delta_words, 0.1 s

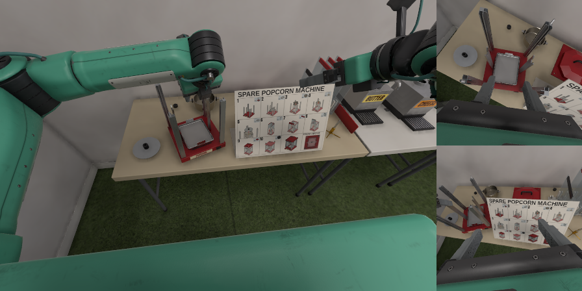R 264 241 395, -29 66 70, 92 0 38, 110. L -71 349 470, -22 84 49, 91 -1 42, 54. Base. Head -6 53. Camera 680, 0 80 60, 100 0 0

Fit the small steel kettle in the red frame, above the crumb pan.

R up 1 near 1 tipaway 0 L up 1 near 1 tipaway 0 B505496510
